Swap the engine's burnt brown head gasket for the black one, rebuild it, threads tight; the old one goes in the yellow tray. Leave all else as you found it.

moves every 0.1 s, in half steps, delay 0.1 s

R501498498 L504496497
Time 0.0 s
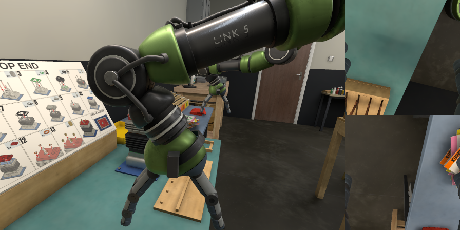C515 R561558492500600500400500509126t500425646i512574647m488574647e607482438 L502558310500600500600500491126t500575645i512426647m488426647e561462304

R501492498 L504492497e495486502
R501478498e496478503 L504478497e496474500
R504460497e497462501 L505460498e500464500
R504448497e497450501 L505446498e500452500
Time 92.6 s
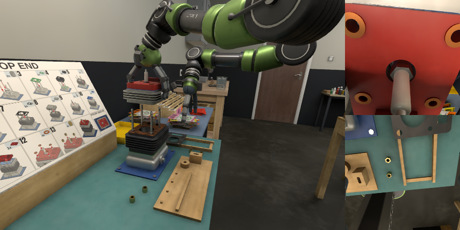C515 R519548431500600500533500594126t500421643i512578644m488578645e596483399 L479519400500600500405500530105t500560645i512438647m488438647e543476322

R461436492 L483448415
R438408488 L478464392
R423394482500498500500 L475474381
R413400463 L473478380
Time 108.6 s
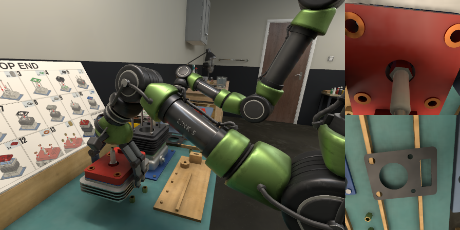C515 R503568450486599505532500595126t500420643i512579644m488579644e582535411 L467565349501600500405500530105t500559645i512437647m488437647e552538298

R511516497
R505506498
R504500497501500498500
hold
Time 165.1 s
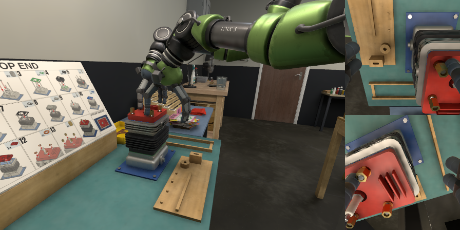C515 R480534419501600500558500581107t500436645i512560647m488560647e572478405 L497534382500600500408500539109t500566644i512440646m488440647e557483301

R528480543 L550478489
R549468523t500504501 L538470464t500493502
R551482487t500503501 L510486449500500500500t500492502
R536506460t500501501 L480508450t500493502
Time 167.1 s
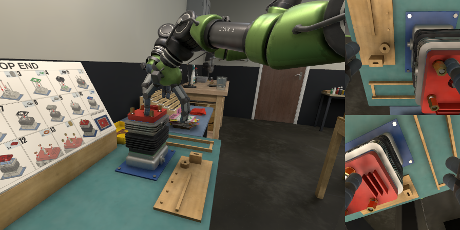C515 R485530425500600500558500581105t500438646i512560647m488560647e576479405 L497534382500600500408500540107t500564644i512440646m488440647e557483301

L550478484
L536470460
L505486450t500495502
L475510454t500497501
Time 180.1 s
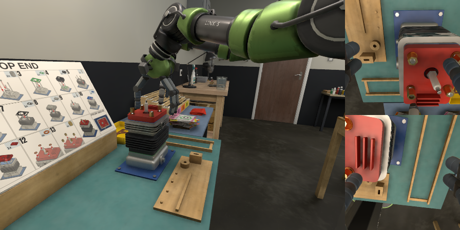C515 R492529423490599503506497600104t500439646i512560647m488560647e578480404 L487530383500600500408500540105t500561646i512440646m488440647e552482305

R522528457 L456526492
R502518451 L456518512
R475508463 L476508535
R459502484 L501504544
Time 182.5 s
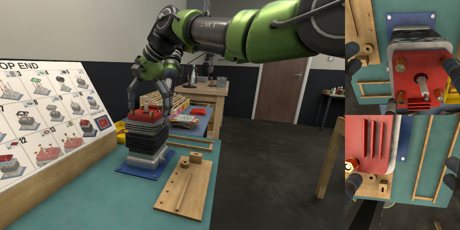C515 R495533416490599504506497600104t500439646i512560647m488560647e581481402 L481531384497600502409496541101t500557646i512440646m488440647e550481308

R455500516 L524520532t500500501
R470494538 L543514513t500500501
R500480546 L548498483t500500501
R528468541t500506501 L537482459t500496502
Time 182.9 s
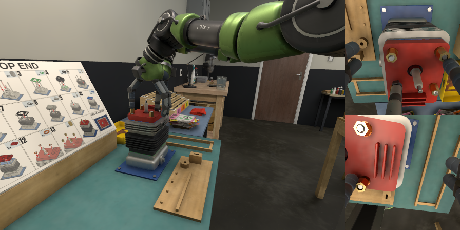C515 R488533419490599503506497600109t500434645i512560647m488560647e576479404 L483533389498600502409497540107t500564645i512440646m488440647e550481309

R550482514t500506501 L513490448
R553506484t500502501 L483510449t500494502
R531518458t500499500 L462520465t500493501
R500516447t500499500 L454520497t500499500
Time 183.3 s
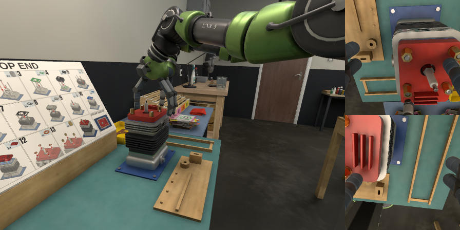C515 R495532422490599503507498600103t500440646i512560647m488560647e582481403 L485532383500600500409499542102t500558647i512440646m488440647e552482305

R470510463 L471510532t500502499
R454506488 L499504547t500504498
R459500516 L529498539t500505498
R477492537 L551492524t500503499
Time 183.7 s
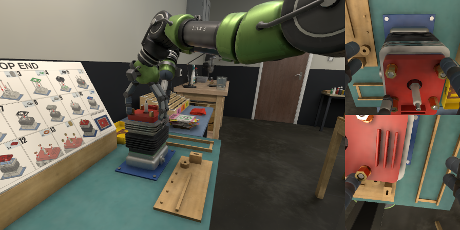C515 R490534415490599504506497600106t500437645i512560647m488560647e577480403 L480534385500600500408500539106t500563645i512440646m488440647e548481310

R509478546 L553478491
R533466539 L541470463t500494501
R549484511t500502500 L512484450t500492502
R549508482 L482510451t500492502
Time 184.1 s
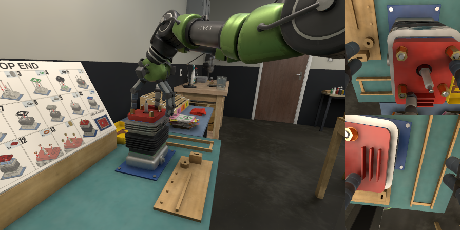C515 R491531423490599503507498600105t500438646i512560647m488560647e579480404 L486531386500600500409500541108t500565644i512440646m488440647e552482306

R525520459 L460522478t500497501
R499518453 L454520509t500500501
R472512468t500499500 L472510537t500501500
R458504488 L501504547
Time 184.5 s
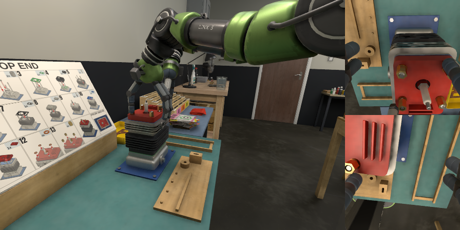C515 R494533416490599504506497600104t500439645i512560647m488560647e581481402 L481534383500600500408500540104t500561646i512440646m488440647e549481308

R460498514 L531498538
R473492536 L549492518t500499500
R502478545t500504501 L551478487t500496501
R528468541t500506502 L538470461t500493501
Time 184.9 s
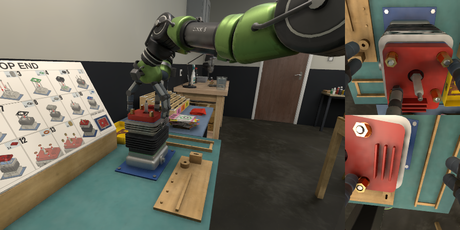C515 R488533419490599503506497600109t500434644i512560647m488560647e576479404 L483534388500600500408500540111t500568644i512440646m488440647e550481309

R550484514t500506502 L509484450t500491502
R553508484 L483510452t500491502
R529518461t500500499 L463522477
R499518452t500499499 L457518508t500501500
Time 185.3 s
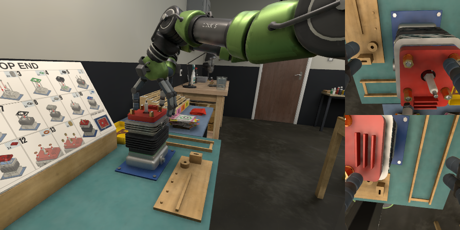C515 R495532421490599503507497600103t500440646i512560647m488560647e582481403 L485532382500600500409500541102t500559646i512440646m488440647e552482305

R471510466 L473510536
R457504487t500499500 L499504547
R459498516t500499500 L529498539t500503499
R474492538 L548492520
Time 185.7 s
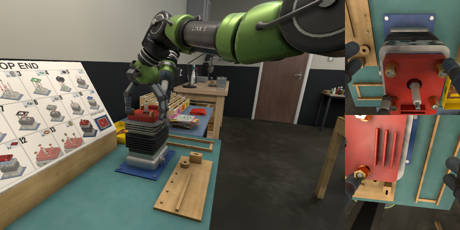C515 R490534415490599503506497600107t500436645i512560647m488560647e578480403 L480534386500600500408500539107t500564645i512440646m488440647e548481310

R504478546t500503501 L552480488t500497501
R530468540t500505501 L539470462t500494502
R548484513t500505501 L512484450t500491502
R551508483t500502500 L482510451t500491502
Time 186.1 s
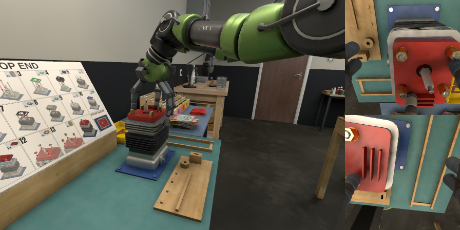C515 R490531423490599503507498600104t500438646i512560647m488560647e578480404 L486531386500600500409500541108t500565645i512440646m488440647e552482306

R527518460t500499500 L462520479t500497501
R501518453t500499500 L454518509t500501500
R471510466 L473510536
R457504487 L500504546
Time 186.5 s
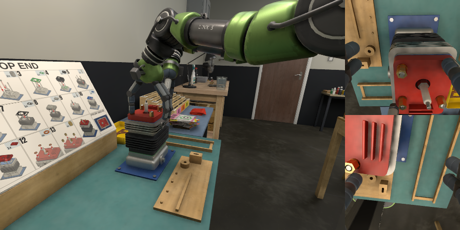C515 R494533416490599504506497600104t500439646i512560647m488560647e581481402 L481534383500600500408500540103t500560646i512440646m488440647e549481308

R459498516 L531498538
R475492536 L548492520t500499500
R504478546 L551480490
R530468540t500505501 L539470462t500493502
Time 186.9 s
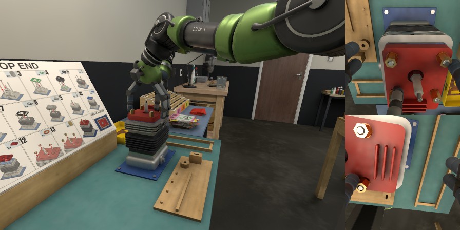C515 R488533419490599503506497600108t500435645i512560647m488560647e576479404 L483534388500600500408500540111t500568644i512440646m488440647e550481309

R550484514 L512486450t500491502
R550508484 L482510451t500492502
R527520460t500499500 L462520479t500497500
R499518452t500499500 L456518510t500501500
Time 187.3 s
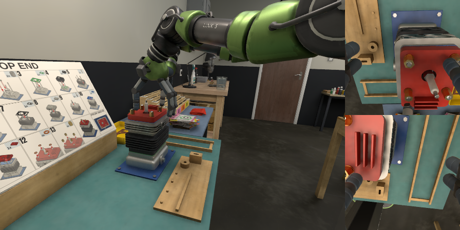C515 R495531421490599503507497600103t500439646i512560647m488560647e582481403 L485532382500600500409500541103t500560646i512440646m488440647e552482305

R471510466 L473510536
R457504487 L499504547
R459498516 L529498539t500503499
R475492536 L550492521
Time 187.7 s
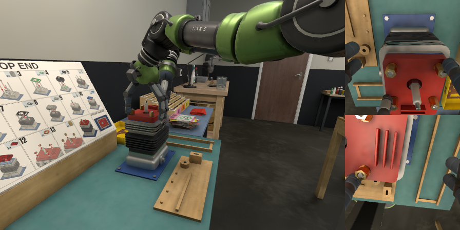C515 R490534415490599503506497600107t500436645i512560647m488560647e578480403 L480534386500600500408500539107t500564645i512440646m488440647e548481310

R506480547t500503500 L553480491t500497501
R528468543 L545468465t500493502
R533470527t500504501 L530470462t500491502
Rt500501501 Lt500491502
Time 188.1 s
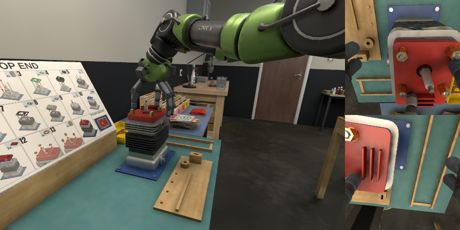C515 R490531423490599503507498600104t500439645i512560647m488560647e578479405 L487531386500600500409500541107t500564645i512440646m488440647e552482306

L505492487t500498500
Rt500499500 Lt500501500
R497500501
hold
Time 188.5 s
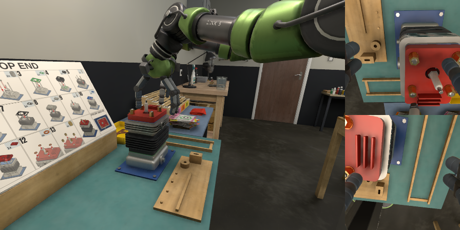C515 R492529423490599503507497600104t500439646i512560647m488560647e578479405 L488530383500600500408500540104t500561646i512440646m488440647e553482305

hold
hold
hold
hold
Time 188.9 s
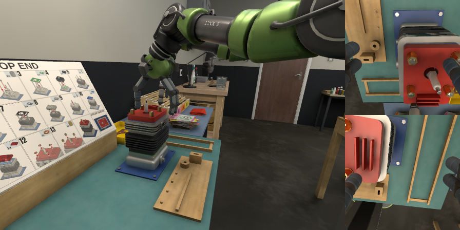C515 R492529424490599503507497600104t500439646i512560647m488560647e578479405 L488530384500600500408500540104t500561646i512440646m488440647e553482305

L501498498
hold
hold
hold
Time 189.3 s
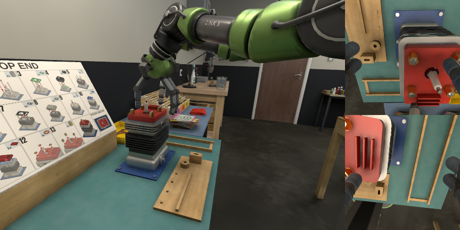C515 R491529423490599503507497600104t500439646i512560647m488560647e578479405 L488529384500600500408500540104t500561646i512440646m488440647e553482305

hold
R519512486 Lt500492500i500509500m500507500
R532524472 Lt500488500i500512500m500511500
R524528456 Lt500488500i500512500m500511500
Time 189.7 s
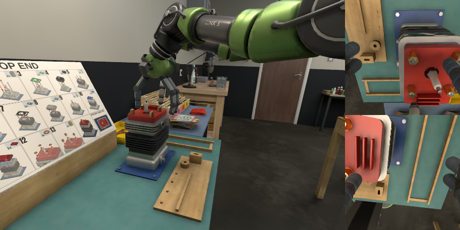C515 R493530423490599503507497600104t500439646i512560647m488560647e580480404 L488529384500600500408500540096t500557646i512444646m488444647e553482305

R505518450 Lt500488500i500512500m500511500
R476508461 L501494498498494499500t500488500i500512500m500511500
R457502483 L500488500496488500500t500488500i500512500m500511500
R456498512 L499484502494484499500t500488500i500512500m500512500
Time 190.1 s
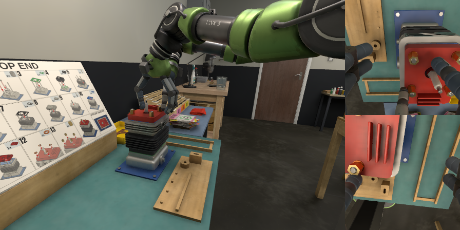C515 R493533416490599503506497600105t500438646i512560647m488560647e580480402 L488529383500600500408500539067t500542646i512459646m488457647e552482306

R469494535 L497482501492482498500t500488500i500512500m500512500
R499480547 L497480501492482498500t500488500i500512500m500512500
R527470542t500507501 L496476503492480498500t500488500i500512500m500513500
R548484517t500508501 L495476504492480498500t500487500i500512500m500513500
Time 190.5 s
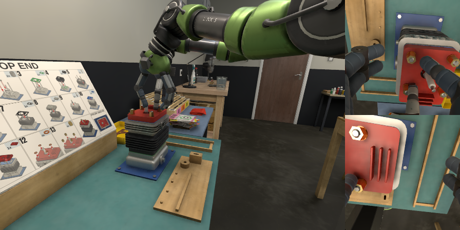C515 R488532420490599503507497600108t500434645i512560647m488560647e576479405 L487526384502600496404503529038t500527646i512473647m488471647e550481310

R554508489 L493476505492482498500t500494500i500506500m500511500
R532518463t500501500 L485478506492482498500t500495500i500505500m500506500
R504518452t500498500 L478482506493482496500t500497499i500502500m500502499
R473510462 L470488508493482496500t500493498i500505499m500504498
